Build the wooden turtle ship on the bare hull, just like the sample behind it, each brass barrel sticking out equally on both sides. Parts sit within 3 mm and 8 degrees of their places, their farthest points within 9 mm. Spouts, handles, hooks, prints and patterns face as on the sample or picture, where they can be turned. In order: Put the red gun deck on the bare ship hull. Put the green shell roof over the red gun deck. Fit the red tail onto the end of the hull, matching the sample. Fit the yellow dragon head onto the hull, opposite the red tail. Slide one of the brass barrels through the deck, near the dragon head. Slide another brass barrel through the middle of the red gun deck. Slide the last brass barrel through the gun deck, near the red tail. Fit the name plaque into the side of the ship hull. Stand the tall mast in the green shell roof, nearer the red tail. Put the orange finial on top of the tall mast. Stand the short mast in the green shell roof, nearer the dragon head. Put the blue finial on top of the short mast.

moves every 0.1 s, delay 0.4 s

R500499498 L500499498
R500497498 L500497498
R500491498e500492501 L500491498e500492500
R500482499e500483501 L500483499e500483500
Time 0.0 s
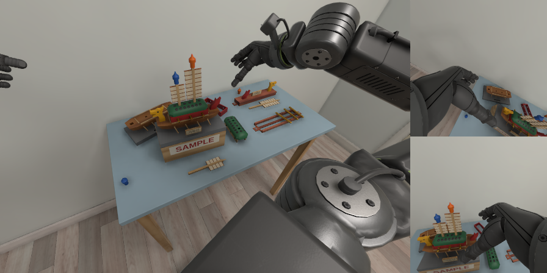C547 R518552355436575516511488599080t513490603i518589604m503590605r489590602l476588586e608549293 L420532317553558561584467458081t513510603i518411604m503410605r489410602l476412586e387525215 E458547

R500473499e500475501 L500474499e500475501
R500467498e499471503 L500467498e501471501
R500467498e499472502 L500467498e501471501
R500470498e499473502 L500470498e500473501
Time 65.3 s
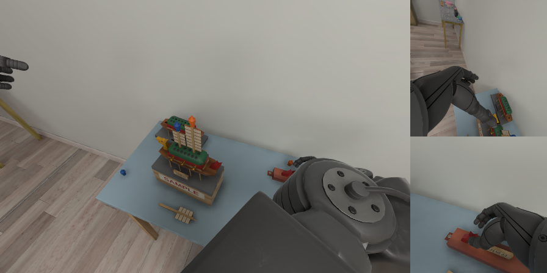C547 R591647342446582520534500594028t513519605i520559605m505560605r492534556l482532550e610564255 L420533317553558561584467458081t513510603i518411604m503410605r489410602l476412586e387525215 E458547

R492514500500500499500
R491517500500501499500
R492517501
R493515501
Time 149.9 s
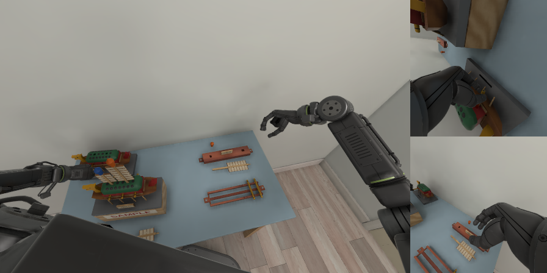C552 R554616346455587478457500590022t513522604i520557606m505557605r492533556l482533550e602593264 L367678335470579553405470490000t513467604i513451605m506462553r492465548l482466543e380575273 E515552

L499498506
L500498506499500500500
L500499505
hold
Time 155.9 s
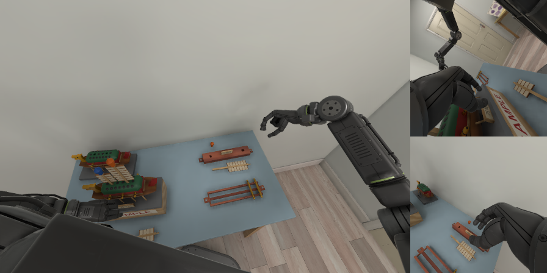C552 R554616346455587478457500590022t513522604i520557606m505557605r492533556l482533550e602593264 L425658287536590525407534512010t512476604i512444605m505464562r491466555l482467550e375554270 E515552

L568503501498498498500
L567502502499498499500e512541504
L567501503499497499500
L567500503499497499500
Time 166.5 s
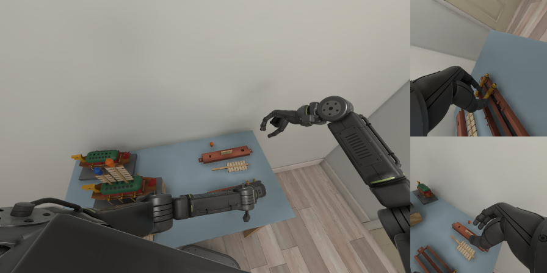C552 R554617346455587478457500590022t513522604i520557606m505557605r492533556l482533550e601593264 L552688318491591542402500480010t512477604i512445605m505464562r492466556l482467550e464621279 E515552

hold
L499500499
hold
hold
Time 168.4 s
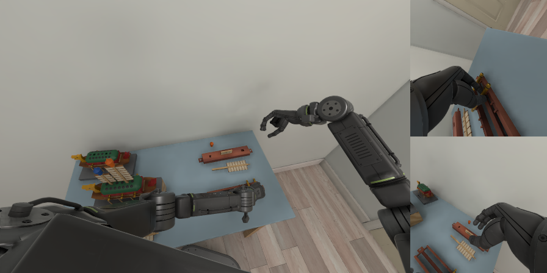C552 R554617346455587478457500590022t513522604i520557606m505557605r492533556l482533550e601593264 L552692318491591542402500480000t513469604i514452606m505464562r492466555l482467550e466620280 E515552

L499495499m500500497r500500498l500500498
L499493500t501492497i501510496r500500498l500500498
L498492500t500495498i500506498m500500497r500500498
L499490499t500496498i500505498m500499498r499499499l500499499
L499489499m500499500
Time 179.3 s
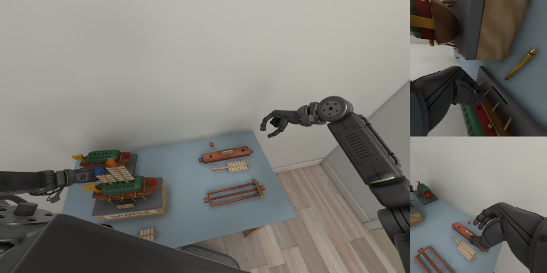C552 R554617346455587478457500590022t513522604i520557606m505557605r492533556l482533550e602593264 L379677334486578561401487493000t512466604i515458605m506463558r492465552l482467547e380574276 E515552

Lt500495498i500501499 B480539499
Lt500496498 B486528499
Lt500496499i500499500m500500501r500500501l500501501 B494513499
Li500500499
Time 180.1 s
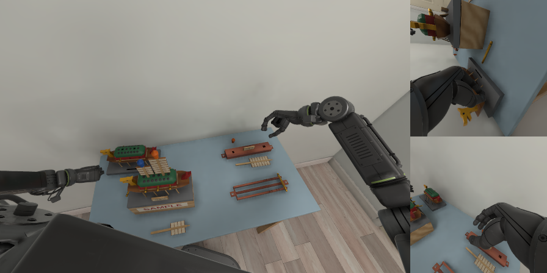C552 R556616346455587479457500591022t513522604i520557606m505557605r492533556l482533550e605593264 L381677334486578562401488493000t511467604i515459605m506463558r492465551l482466546e383574276 E515552

R498499498 Li500499500m500500501r500501501
Lt500496498
hold
Lt500495498i500500499
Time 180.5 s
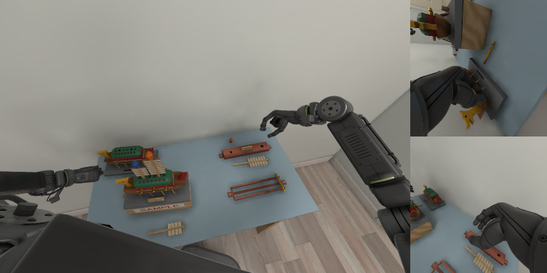C552 R553617346455586478457500590022t513522604i520557606m505557605r492533556l482533550e601593263 L378677333485578561401487493000t512467605i515459605m506463559r492465552l482467547e379574275 E515552

Lm500500499r499499499l500500499
Lm500500498
Lr500499498
Li501500499
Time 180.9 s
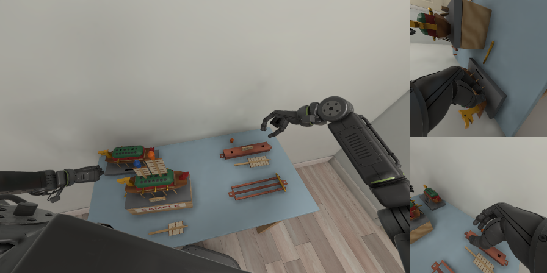C552 R554617346455587478457500590022t513522604i520557606m505557605r492533556l482533550e602593264 L379677334486578561401487493000t512467604i515459605m506463560r492466553l482467548e381574276 E515552

Li501500499r500500499
Ll501499499
Li500500499
hold
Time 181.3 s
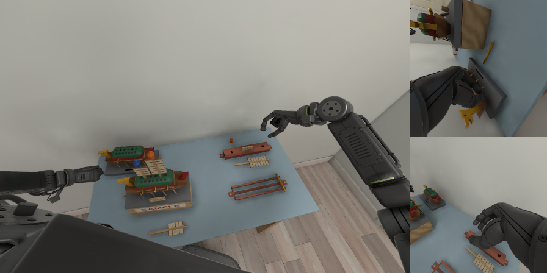C552 R554617346455587478457500590022t513522604i520557606m505557605r492533556l482533550e602593264 L379677334486578561401488493000t511467604i515459605m506463558r492465552l482467547e381574276 E515552

hold
hold
hold
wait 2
Li500499499
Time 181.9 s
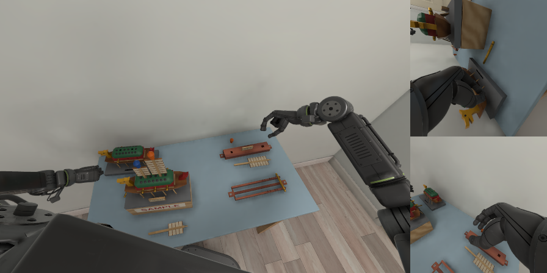C552 R554617346455587478457500590022t513522604i520557606m505557605r492533556l482533550e602593264 L379677334486578561401488493000t511467604i516459605m506463558r492465551l482466546e381574276 E515552

Li500499499
Li500499499
Li500499499
Li500499499
Li500499499
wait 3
Lt500496498
hold
hold
Lt500499500i500497500
Lt500505501i499486503
Lt500524503i499468503m500500502r500500501l500500501
Lt500536501i498460500m500500504r500500502
Lt501539497i499465496m500500504l500500501
Lt501525496i499479496r500500502l500500501
Lt501512497i499487496l500500501
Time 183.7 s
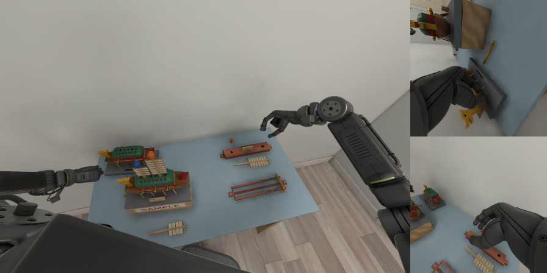C552 R554617346455587478457500590022t513522604i520557606m505557605r492533556l482533550e602593264 L379677334486578561401488493000t511470604i515453607m506463558r492465551l482466546e381574276 E515552

Lt501503499r500500502l500500501
Ll500500501
L502499498500500501500t500495502i499508501r500501502l501501502
L505499497500499503500t500491501i499515494
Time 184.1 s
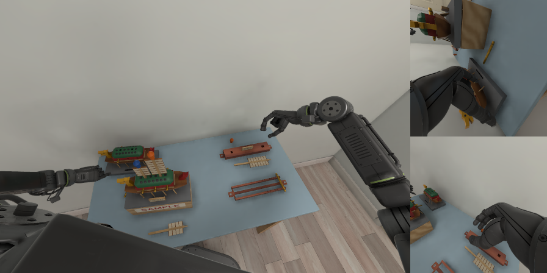C552 R554617346455587478457500590022t513522604i520557606m505557605r492533556l482533550e602593264 L379677334486578561401488493056t512509604i514417606m506463562r492465553l482466547e381574276 E515552

L511499496499498507500t500488496i500516489
L517499493498497511500t500487490i500512488
L523499491496497515500t501488487i501510493
L527500489493496518500t501489490i501511497
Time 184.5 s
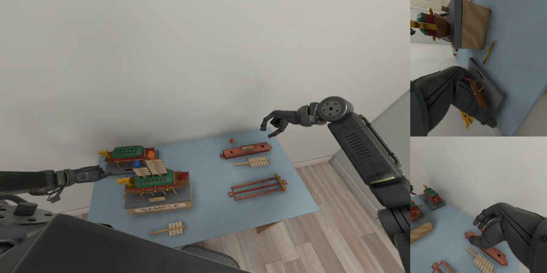C552 R554617346455587478457500590022t513522604i520557606m505557605r492533556l482533550e602593264 L379677334485578561401487493057t512509603i513416604m506463562r492466555l482467549e381574276 E515552

L529500488488497519500t501488495i501509499
L528500489484498518500t501489498
L525500490482500516500t501489499i501505500
L521501492480501513500t501492500i501505500e507499519
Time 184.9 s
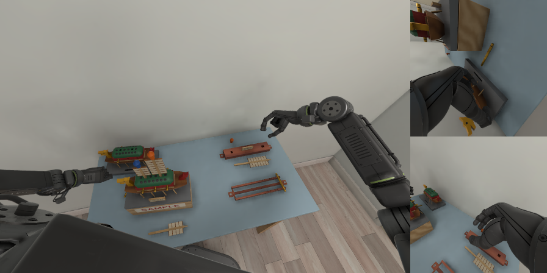C552 R554617346455587478457500590022t513522604i520557606m505557605r492533556l482533550e602593264 L384677332473576559404474490031t513493594i513434592m506463562r492466556l483467550e379570274 E515552

L519502492477502509500t499502501i500501500r500500499
L516502493476503505500t499502500i500505499m500500498r500500498l500500499
L514503493476504499500t500501500i500501500m500500501r500500499l500500501
L512504493478505493500t501497499m500500501r500500501
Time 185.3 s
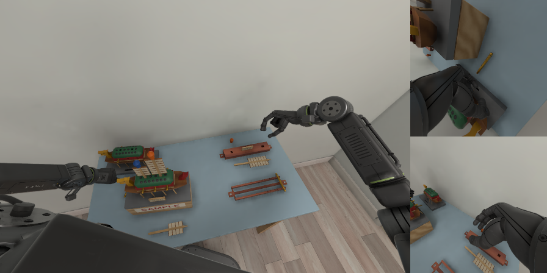C552 R554617346455587478457500590022t513522604i520557606m505557605r492533556l482533550e602593264 L392678329456578545411454494014t514479590i514442591m506463562r492466556l483467550e378567275 E515552

L512506494482505487500t500499499i500501500r500500501l500500501
L511507494488505482500t500497499i500504499m500500499r500500499l500500499
L510508495495504478500t500499500i500500501m499500500r500499500l500500499
L508508494500502476500t500497500i500501500m500500499r500500499
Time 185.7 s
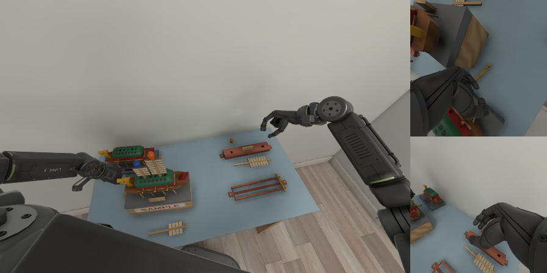C552 R554617346455587478457500590022t513522604i520557606m505557605r492533556l482533550e602593264 L396679327453584528414449507012t514480591i515446591m506463561r492466555l482467549e381568281 E515552

L508509495504500476500t501499501i500498501m500500501r500500501
L507509496506499477500
L507510497507497480500
L508513498507497483500
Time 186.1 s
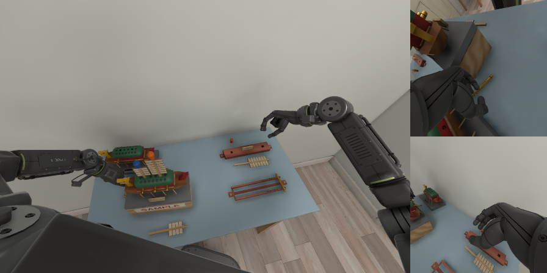C552 R554617346455587478457500590022t513522604i520557606m505557605r492533556l482533550e602593263 L400682324472595515407470521009t514477590i515447591m505463562r492466555l482467550e383572283 E515552

L509515499505497488500
L511516499
L510514500
L507509499501500500500
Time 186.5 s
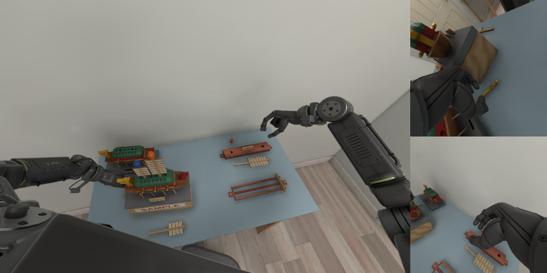C552 R554617346455587478457500590022t513522604i520557606m505557605r492533556l482533550e602593264 L403686323497598520402493518008t515476591i515446592m505463563r492466556l482467550e384578281 E515552

hold
hold
hold
L501503500
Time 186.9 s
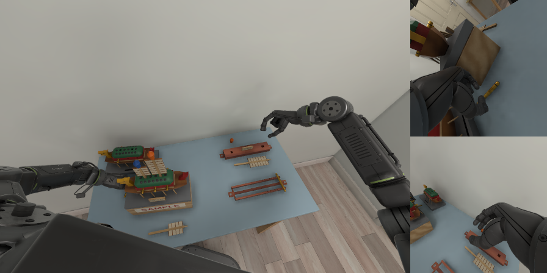C552 R554617346455587478457500590022t513522604i520557606m505557605r492533556l482533550e602593264 L406691324504597523401501516008t515476591i515446592m505463563r492466556l482467550e387585281 E515552

L502507501
L503511501
L504512501
L504512500
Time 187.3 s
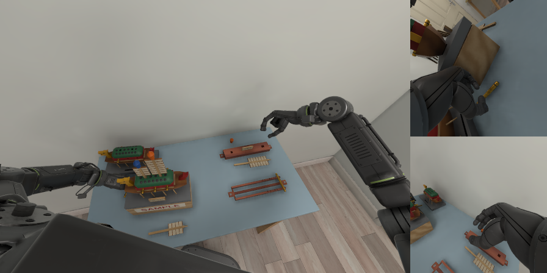C552 R554617346455587478457500590022t513522604i520557606m505557605r492533556l482533550e602593264 L407691324504597524401500516008t515476591i515446592m505463563r492466556l482467550e388586281 E515552

L504511500i499498500
L504510500
L504508500i499497500
hold
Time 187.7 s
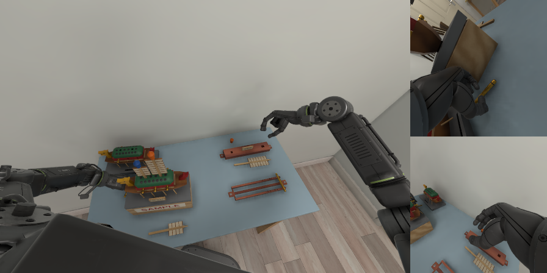C552 R554617346455587478457500590022t513522604i520557606m505557605r492533556l482533550e602593264 L407695324504597524401500516008t515476591i515447592m505463563r492466556l482467550e390589281 E515552

Li499497500
L502501499i499497500
hold
hold
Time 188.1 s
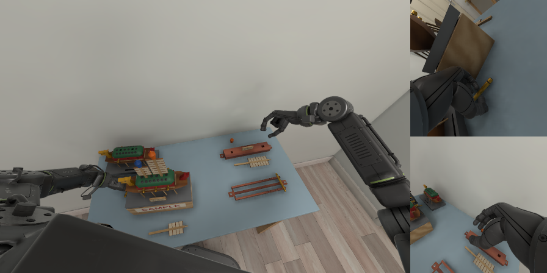C552 R554617346455587478457500590022t513522604i520557606m505557605r492533556l482533550e603593264 L408698324505597524401501517008t515476591i515447592m505463563r492466556l482467550e393593282 E515552

hold
Lt499500500
Li499500500
hold
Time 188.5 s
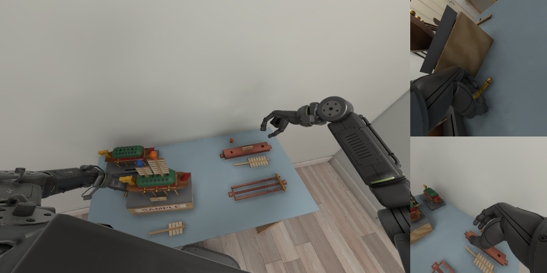C552 R554617346455587478457500590022t513522604i520557606m505557605r492533556l482533550e602593264 L408699324504597524401500516009t515476591i514444591m505463563r492466556l482467550e394594282 E515552

hold
Lt501497498i501503499m500500498r500500499
Lt501496498i501504499m500500497r500500497l500500498
hold
Lt500501501i500500501m500500501r500500501l500500501
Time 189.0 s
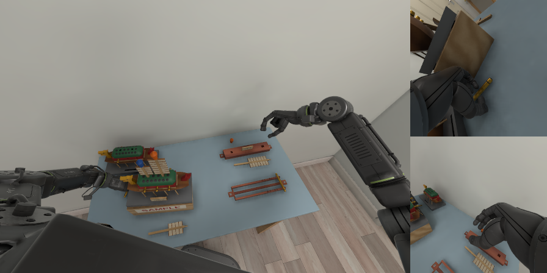C552 R554617346455587478457500590022t513522604i520557606m505557605r492533556l482533550e602593264 L408699324504597524401500516009t514476591i514444591m505463563r492466556l482467550e394594282 E515552

Lt500499501i500503501
Lt500499501i500504501m500500502
Lt500497501
Lt499497500i500505500
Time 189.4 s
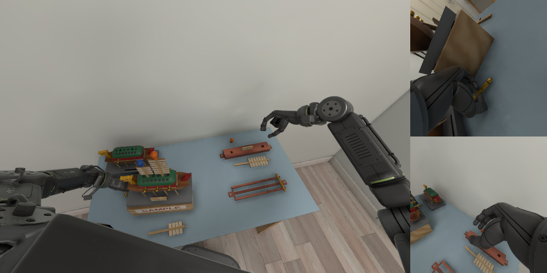C552 R554617346455587478457500590022t513522604i520557606m505557605r492533556l482533550e602593264 L408699324504597524401500516005t515473589i515447591m505463560r492466554l482467549e394594282 E515552

Lt500497500i501505500
Lt500501500i500501500
Lt500498499i500501499m500500499r500500499l500500499
Lt501495497i501503497m500500497r500500497l501500498
hold
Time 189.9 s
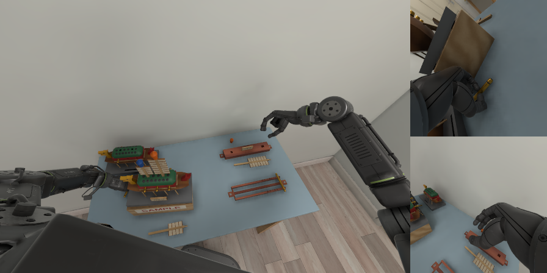C552 R554617346455587478457500590022t513522604i520557606m505557605r492533556l482533550e602593264 L408699324504597524401500516001t515471591i515452592m505464562r492466555l482467550e393594282 E515552

Lt501495498i501504498m500500497l501500498
Lt500497499i500503499m500500497r500500498l500500498
Lt500499500i500502500r500500498l500500498
Lm500500498
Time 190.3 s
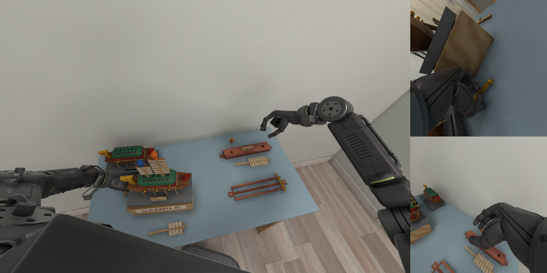C552 R554617346455587478457500590022t513522604i520557606m505557605r492533556l482533550e602593264 L408699324504597524401500516000t515470590i516453591m506463561r492466554l482467549e393594282 E515552

Lr500499499l500499499
hold
hold
L500498499
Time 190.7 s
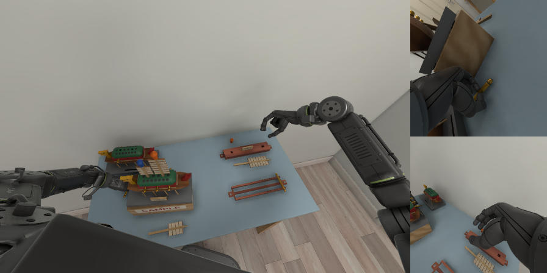C552 R554617346455587478457500590022t513522604i520557606m505557605r492533556l482533550e602593264 L408699324504597524401500516000t515470590i516453591m506463557r492466552l482467547e393594282 E515552

L500496499
L501494499
L501491499t501497499i500503499m500500501
L501489499
L500488499
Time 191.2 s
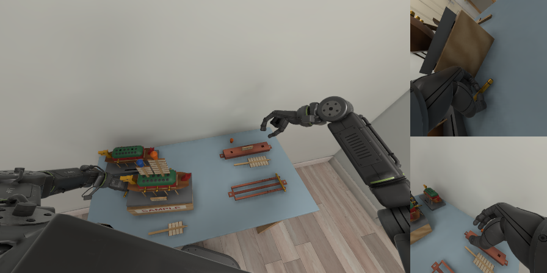C552 R554617346455587478457500590022t513522604i520557606m505557605r492533556l482533550e602593264 L408699324504597524401500516000t515470590i516453592m506463556r492466551l482466546e393593282 E515552

L500489499
L500492499
hold
hold
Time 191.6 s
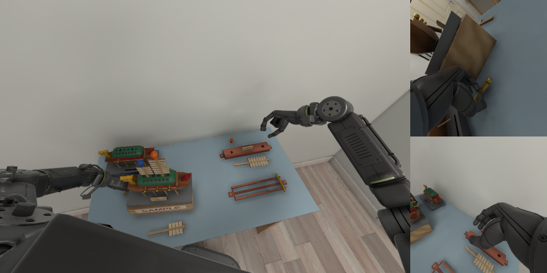C552 R554617346455587478457500590022t513522604i520557606m505557605r492533556l482533550e602593264 L408696324504597524401500516000t515470591i515453592m506464557r492466551l482466546e392591282 E515552

hold
L500495500501498500500
L500490502501497500500
L498483505502495500500
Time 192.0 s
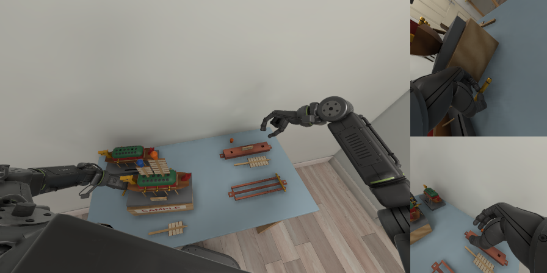C552 R554617346455587478457500590022t513522604i520557606m505557605r492533556l482533550e602593264 L408694324504597524401500516000t515470591i515453592m506464557r492466551l482466546e390589281 E515552

L498478507503493500500
L497474509503492500500
L497474510503491500500
L498476512503491500500
L499480515503492500500
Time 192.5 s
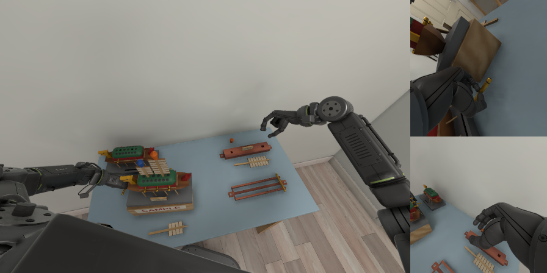C552 R554617346455587478457500590022t513522604i520557606m505557605r492533556l482533550e602593264 L408691325503597525401500513000t515470591i515453592m506464557r492466551l482466546e388586281 E515552

L501486518503493500500
L502491519503494500500
L503495519502495500500t500496499i501504498m500500499
L503498518502496500500t500497499r500499499
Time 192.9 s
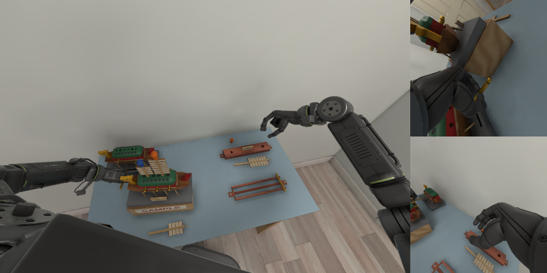C552 R554617346455587478457500590022t513522604i520557606m505557605r492533556l482533550e602593264 L406683329500596528400499504000t515470591i515453592m506464557r492466551l482466546e384579279 E515552

L503498516502497501500i501503498
L503499513501497501500m500500501
L502499508i500503498r500500501
hold
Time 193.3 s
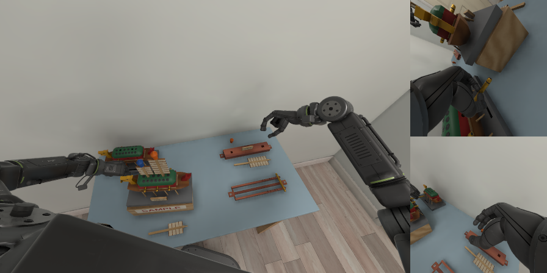C552 R554617346455587478457500590022t513522604i520557606m505557605r492533556l482533550e602593264 L406680335498595531400499496000t515470591i515453592m506464557r492466551l482466546e384578280 E515552

L500499500501500500500
L501499499
hold
hold
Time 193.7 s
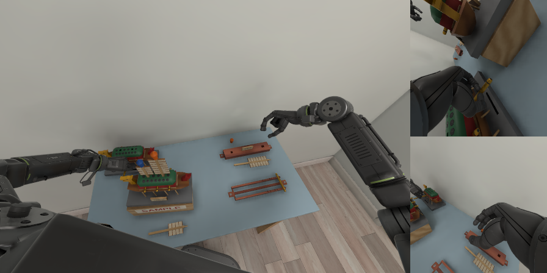C552 R554617346455587478457500590022t513522604i520557606m505557605r492533556l482533550e602593263 L407680340496595532400499493000t515470591i516453592m506464557r492465550l482466546e385579281 E515552

L501499500500500500500
L500499501499500500500
L500499502
L500499503
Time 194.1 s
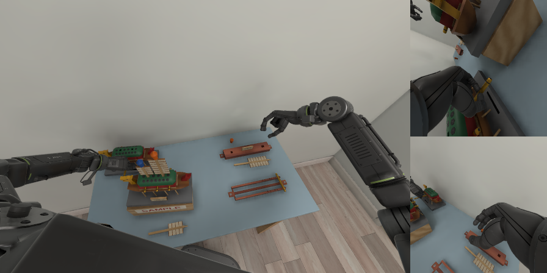C552 R554617346455587478457500590022t513522604i520557606m505557605r492533556l482533550e602593263 L407680341496595532400499493000t515470591i515453592m506464557r492465551l482466546e385580282 E515552

L501499504
L501499505
L501499504
hold
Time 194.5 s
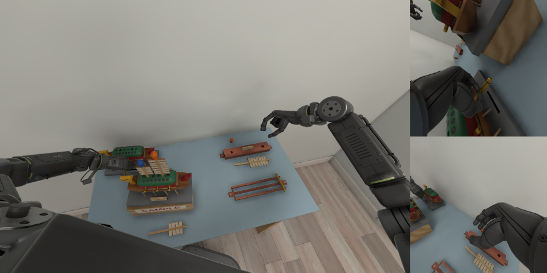C552 R554617346455587478457500590022t513522604i520557606m505557605r492533556l482533550e602593264 L407680341496595532400499493000t515470591i515453592m506464557r492465551l482466546e386580282 E515552

L500499500
hold
hold
L500499502
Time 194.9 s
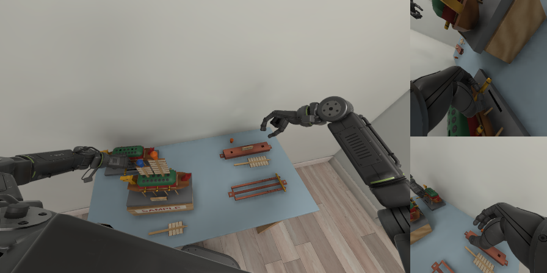C552 R554617346455587478457500590022t513522604i520557606m505557605r492533556l482533550e602593263 L407680343497595531400499493000t515470591i515453592m506464557r492465551l482466546e386581283 E515552

L500499505
L500499509
L500499510501500500500
L499499510
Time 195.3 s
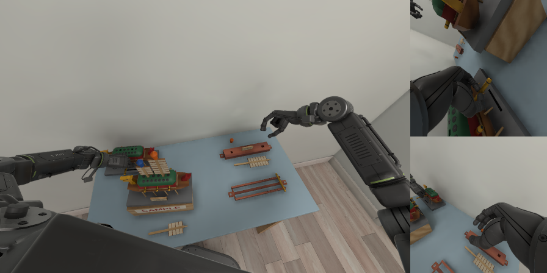C552 R554617346455587478457500590022t513522604i520557606m505557605r492533556l482533550e602593263 L407680344496595531400499493000t515470591i515453592m506464557r492465551l482466546e387581283 E515552

L499499509
hold
hold
hold
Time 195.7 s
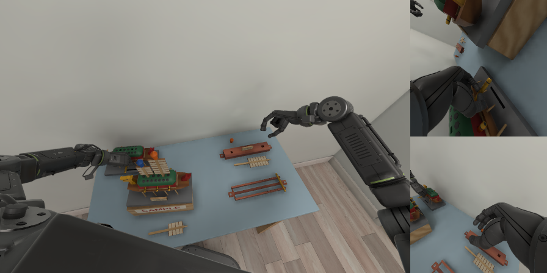C552 R554617346455587478457500590022t513522604i520557606m505557605r492533556l482533550e602593263 L407680347497595532400499493000t515470591i515453592m506464557r492465551l482466546e388582285 E515552

hold
L501500499505500501500
L501501499510500501500
L501502498512500501500
L500502498512500501500
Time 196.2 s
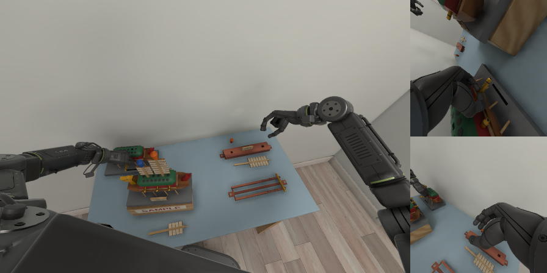C552 R554617346455587478457500590022t513522604i520557606m505557605r492533556l482533550e602593263 L406680349497595532400499493000t515470591i515453592m506464557r492465551l482466546e389583286 E515552

hold
hold
hold
hold
